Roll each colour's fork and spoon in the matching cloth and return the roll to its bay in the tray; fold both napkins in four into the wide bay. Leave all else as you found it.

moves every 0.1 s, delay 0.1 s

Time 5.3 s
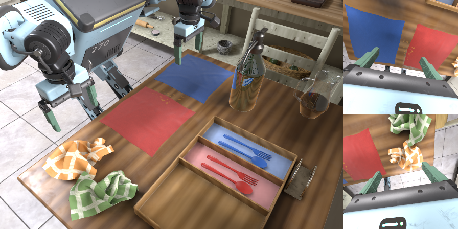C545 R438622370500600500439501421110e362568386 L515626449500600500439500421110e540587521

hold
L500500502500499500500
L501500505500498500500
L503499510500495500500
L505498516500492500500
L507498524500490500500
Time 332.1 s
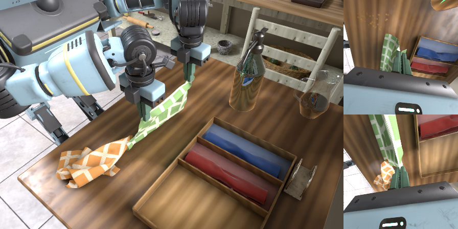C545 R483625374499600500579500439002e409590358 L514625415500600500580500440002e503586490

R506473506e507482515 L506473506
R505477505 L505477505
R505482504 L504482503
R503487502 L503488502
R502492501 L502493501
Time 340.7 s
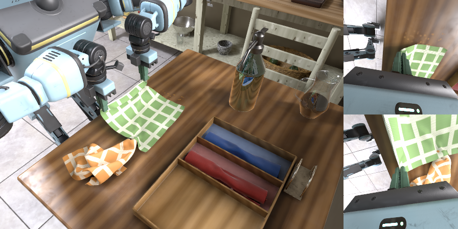C545 R441654410500600500580500439002e398599347 L473654452500600500580500439002e509596520

hold
hold
R500500500
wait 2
R501499499 L501499499
R504499497 L503499497e499494499
R507498494500500499500 L506498494500499499500e500495498
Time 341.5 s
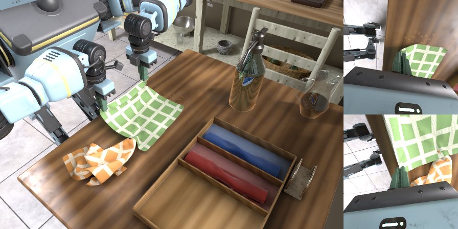C545 R441654410499600500580500440002e398599347 L473654452500600500580500439002e509597520

R510497491499499499500 L509497492
R513496488499499498500 L511496490499499499500
R516495486499498498500 L514495488498499498500
R518495484498498498500 L516494486498499498500
R518495484498499498500e500494501 L516495486499498498500
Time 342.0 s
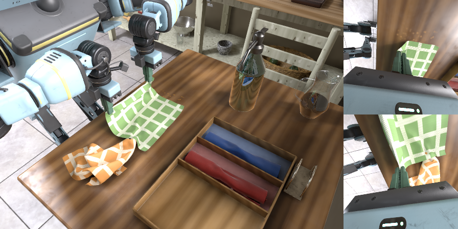C545 R448652404502600499581497441002e397599346 L479652446503600498581497441002e509595518

R519498484498499497500 L516498486498498497500
R519501484497498496500 L516501486497498495500
R519504484496498495500 L517504487496498494500
R520505485496498494500 L517505487496498494500
R520507486496498494500 L517507487496498494500
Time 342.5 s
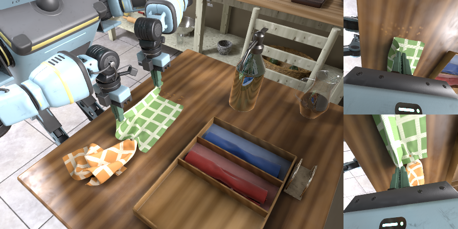C545 R459652395510599493582488444002e397598346 L488652439511599494582488444002e509595515

R519510486496498494500 L516509488496498494500
R517512487495498493500 L516513489496499494500e500503497
R516514487495499493500 L515515489495499493500
R515516489496499493500 L514515490495499493500
R514516491496499494500e501506500 L512516492496499494500
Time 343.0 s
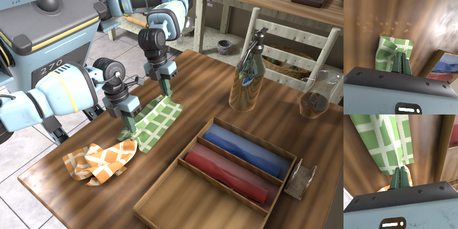C545 R469658388522597486581474448002e398602346 L497658432522596486581474448002e510598513

R510515493497500496500e502505501 L510515494497500496500
R508512495498500497500e502505501 L508512495498500497500
R505508496499500497500 L506508496499500497500
R503505498 L503505498
L501502499
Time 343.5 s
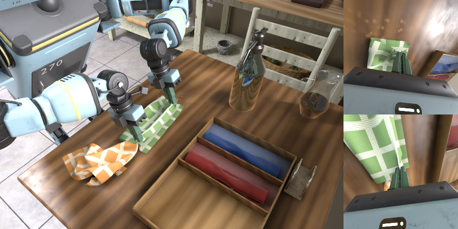C545 R474665385529594482580466450002e398605346 L501665429529594483579466450002e510602511

R500501500 L500501500
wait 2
L500500500
R501501499500500501500 L501501500500500501500
R502503498501500502500 L501503499501500502500
R503505498502500503500 L502505499501500502500
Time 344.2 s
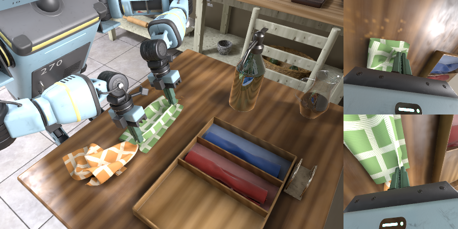C545 R474665385528594482580467450002e398606347 L501665429529594483580467450002e510602511

R503507498502500503500 L502507498502500503500
R504507498502500503500 L502508499503500504500
R503507498503500505500 L501507499503500505500
R501506499503500505500 L500506500503500505500
R500505500503500504500 L500504500502500504500
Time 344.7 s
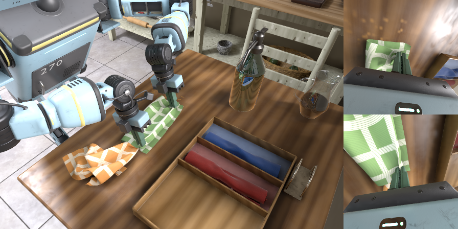C545 R476669383521597486582475448002e400608348 L502669428522597487582474448002e510604510

R500503500 L500503500501500503500
R500501500500500501500
hold
hold
hold
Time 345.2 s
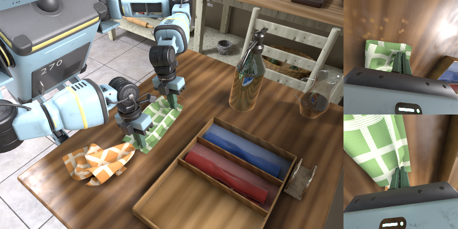C545 R476670383517598489583479448002e401609349 L502670428518598489583479448002e510605509

R500500500500500500512 L500500500501500500512
hold
hold
hold
hold
hold
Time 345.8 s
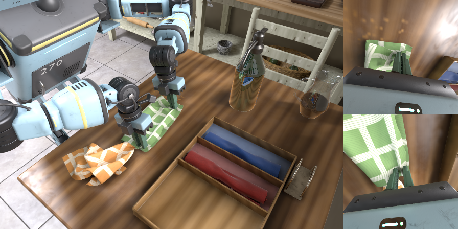C545 R476670383517598489583479448014e401609348 L502670428517598490583480448002e510605509

hold
hold
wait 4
R502501499 L502500499
R504501497 L504500498
R505500496 L505500497
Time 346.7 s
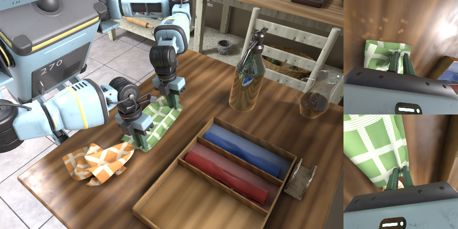C545 R476670383517598489583479448014e402609349 L503670428518598490583480448014e510605509

R506499496 L506500496
R506497497 L506498496
R504494497 L504494497
R503490498500500500508 L503489498500500500508
R502485499 L502485499
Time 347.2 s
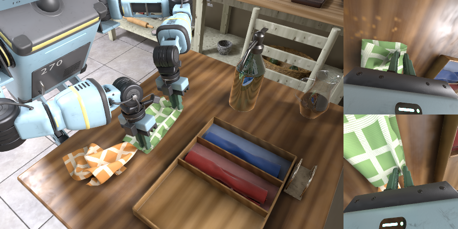C545 R479668381517598489583479448014e403608349 L506668426517598490583480447015e510604508

R501479500500500500513e500487501 L501480499499500500509e500487502
R500475500e500484501 L500475500
R500474500 L500473500
R500476500 L500476500
R500483500 L500483500
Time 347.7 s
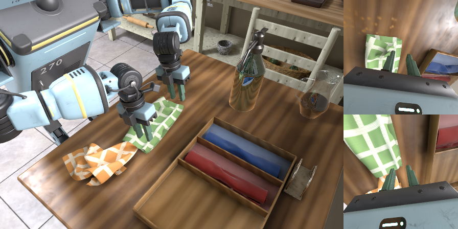C545 R479656381517598489583479448030e403602350 L506656426518598489583479448030e509598508

R500492500 L500492500
hold
hold
hold
L500500500 B500497500
B500492500
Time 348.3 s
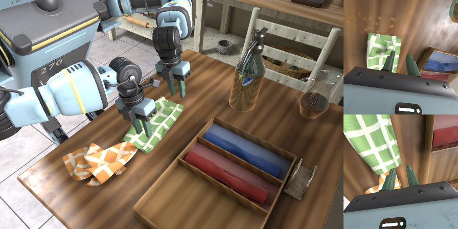C545 R479653381517598489583479448030e402600350 L506653426517598489583479448030e509596509

B500486500
B500480500
R500500499 B500475500
B500471500
B500468500
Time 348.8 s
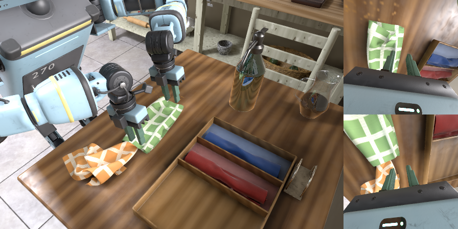C545 R473653373517598489583479448030e397600343 L500653418517598489583479448030e504596502

B500467500
B499466500
B499465500
B500466499
B500469499
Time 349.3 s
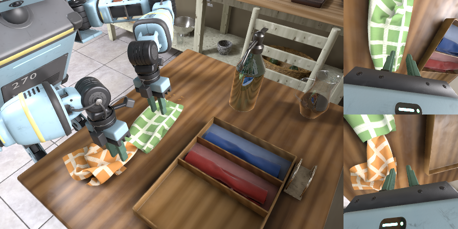C545 R462653358517598489583479448030e386600328 L488653403517598489583479448030e493596487

B500472500
B500476500
B500481500
B500486500
B500492500
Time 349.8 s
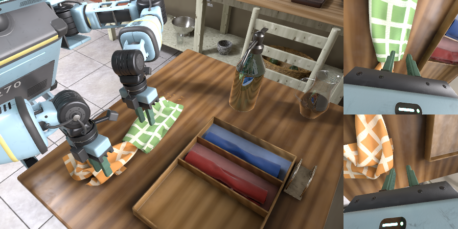C545 R453653347517598489583479448030e377600316 L480653392518598489583479447030e484596475

hold
hold
hold
hold
hold
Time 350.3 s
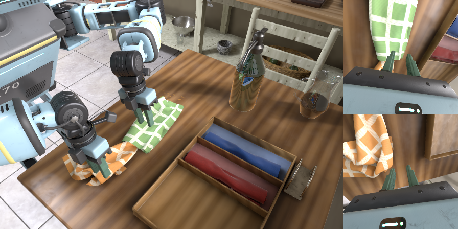C545 R453653346517598489583479448030e376600315 L480653391517598489583479448030e483596473

R497500499 L499500498
R494500499501501501500 L497500496
R489499497501502502500 L493499493501500501500
R484499496502503502500 L490499490501501502500
R478499495503504503500 L487499486501501502500
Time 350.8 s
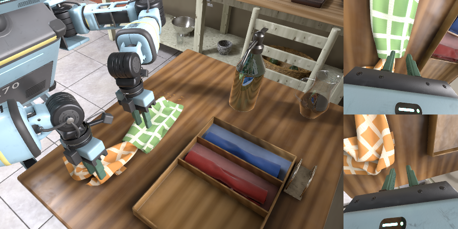C545 R449653345515598489582481446030e374600314 L477652389516598490583481447030e482596471

R473499493503505504500 L485499483502501502503
R470499492503506504500 L483498480502501502500
R469499492504506504500 L482498479501501503500
R468499492504506505500 L482499480501501503500
R469499492504506505500e476496489 L482499480502501503500
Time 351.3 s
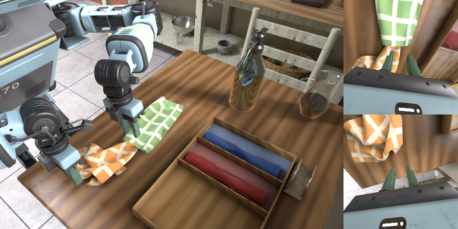C545 R434652341508600494577491437030e363601307 L468652378511599492582486445033e480596459

R469498493504506504500e476497490 L482499480502501502500
R469498493503506504500 L481499480501502502503
R469500496502505503500 L480500479501502503500
R470501499502506502500 L480501478502501503500
R471501501501506501500 L480501477502501502500e485499472
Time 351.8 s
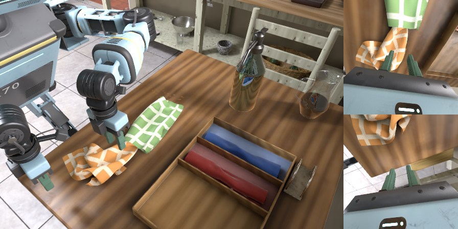C545 R416651338501600499570499428030e350600301 L458651367506600495581492442036e475596446

R471501501500506501500 L479501477502501502500e484499473
R471501502500506500500 L479502477501501502500e483500473
R471502502500506500500 L479503477501501502500
R472501502500505500500 L480503477501501502500
R474502503500505501500 L482506480502501502500
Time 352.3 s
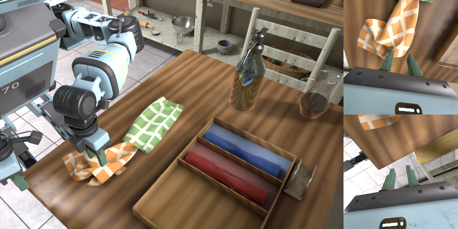C545 R400652338500600500561499421030e336601298 L446653354502600499581497441036e466597431

R482503503 L487512486501501502500
R489505502500502500500 L492519491
R495505501 L497521495
R498504501 L499518498
R499503501 L500512499
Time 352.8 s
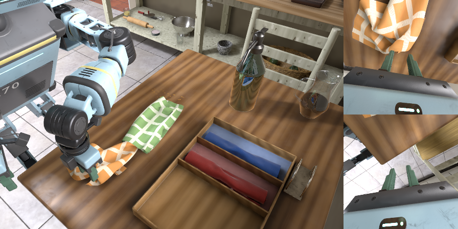C545 R393654339500600499557499418030e328603297 L441661348500600500580500440036e460602423

L500507500
R500501501
L500501500
R500500500
hold
hold
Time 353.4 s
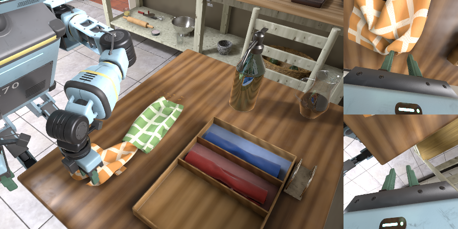C545 R392655340500600500557500418030e328603297 L441664348500600500580500440036e460604423

L500501500
L500502499
L500503498
L500505497
L500507496
L500508496
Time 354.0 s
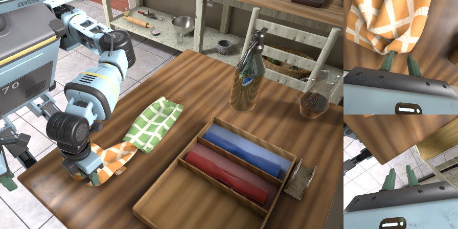C545 R392655340500600500557500418030e328603297 L441665347500600500580500440036e459605422

L500509498
L500510500
L500509500
L500507500
L500504500
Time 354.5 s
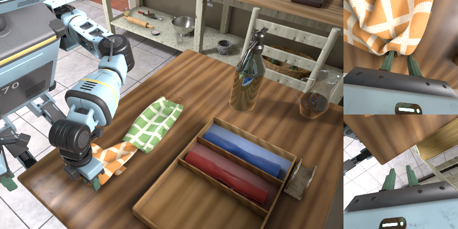C545 R392655340500600500557500418030e328603297 L441670346500600500580500440036e458607421

L500502500
L500501500
hold
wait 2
L500501500
hold
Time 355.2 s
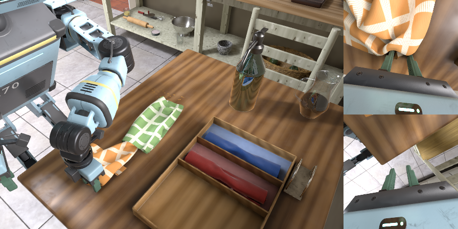C545 R392655340500600500557500418030e328603297 L441671346500600500580500440036e458608421

L500502500500500500497
L500503500
L500503500500500500497
L500503500
hold
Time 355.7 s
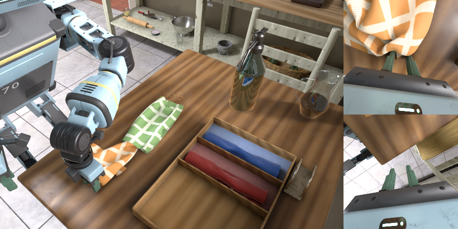C545 R392655340500600500557500418030e328603297 L441672346500600499580500440030e458608421

hold
L500503501501500500494
hold
hold
hold
L500502500500500501495
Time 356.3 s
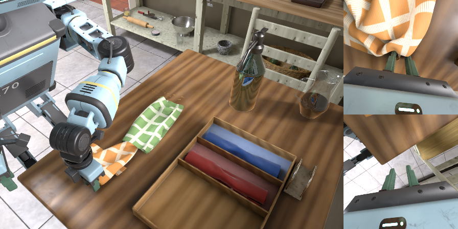C545 R392655340500600500557500418030e328603297 L441672346501600500580499440025e458608421

hold
hold
L499503501
L499503501500500500494
hold
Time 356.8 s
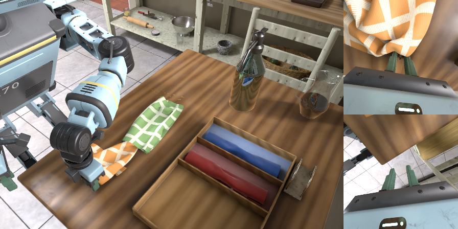C545 R392655340500600500557500418030e328603297 L441672346500600500580500440014e458608421

L500502500
hold
L500503500500500500496
hold
hold
L500502501
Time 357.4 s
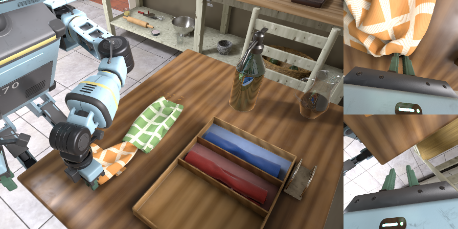C545 R392655340500600500557500418030e328603297 L441672346501600500580499440011e458608421

L500502501501500501495
hold
L500503500
hold
L500503500500500500495
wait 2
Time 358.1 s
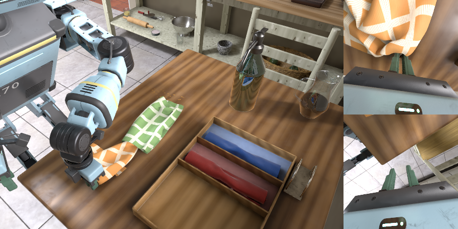C545 R392655340500600500557500418030e328603297 L441672346500600500580500440009e458608421

L500502500
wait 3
L500501500
L501499500
L501496499500498500500
L502492499500497500500
L504490498499496501500
L507489498499493501500
L508488498500489500500
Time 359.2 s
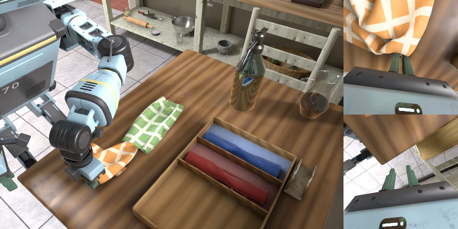C545 R392655340500600500557500418030e328603297 L442669346500600500582500443009e458607421

L508488497500487500500
L508489497500487500500
L509490497500487500500
L507491498500489500500
L505493499500491500500
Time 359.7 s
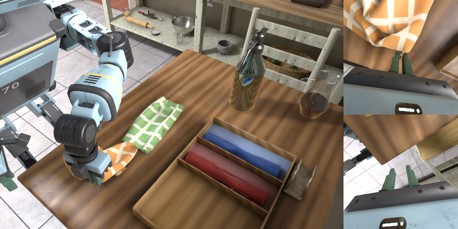C545 R392655340500600500557500418030e328603297 L447663344499600499593500464009e458604421

L504496499500494499500
L503498499500497499500
L501499500500499500500
hold
hold
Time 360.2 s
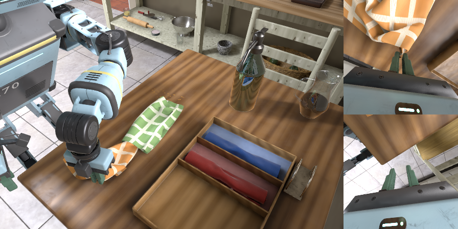C545 R392655340500600500557500418030e328603297 L449660344500600499596500474009e458603421

hold
R501500501 L501500500500498500500
R502500503 L502500501500496500500
R505501505 L505499502500493500500
R507501508 L507498502500490500500
R509501510e514497501 L509497503500487500500
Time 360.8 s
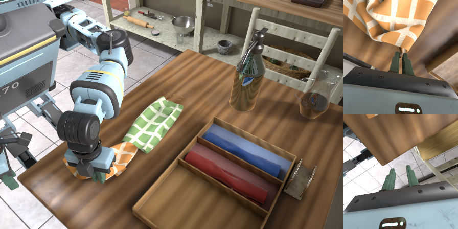C545 R394655341500600500557500418030e330603297 L450660344500600499598500480009e458603421

R510501512e517496502 L510497504500484500500
R511501513e518498502 L511497505500483500500
R511501513501499500500e518500503 L512497505500482500500
R511502513e517499503 L511497505500482500500
R512502514 L511497505500482500500
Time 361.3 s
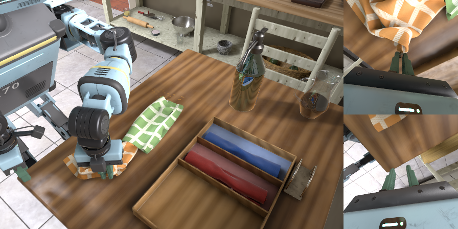C545 R399656347500600500558500418030e339602298 L455659346500600499599500510009e461602424

R513502515 L511497506500482500500
R513503515 L511497506500482500500
R514505515 L508498506501483500500
R515506516 L507498506501482500500
R516507518 L507498507500482500500
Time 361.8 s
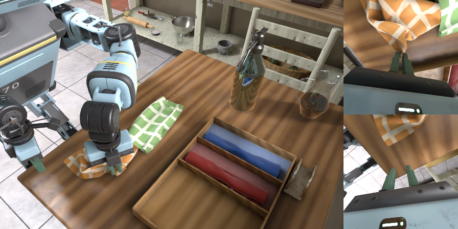C545 R406657356500600501558501418030e351602301 L461657349500600500590500543009e463601427

R516507518 L507498508500482500500
R515507517 L507498507500483500500
R515506516 L507498506500484500500
R513506514e518498510 L506498505500486500500
R510505511e514498508 L505499505500488500500
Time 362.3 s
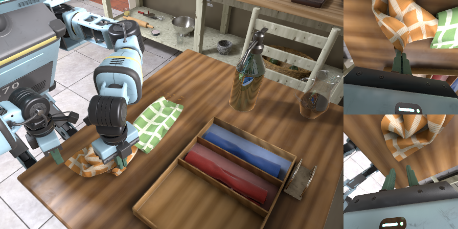C545 R415661365500600501558501418030e364605307 L465656353500600500571500571002e466600431

R506503507 L503500503500492500500
R503501504 L501500502500496500500
R502499502 L500498500500498499500
L500500500
hold
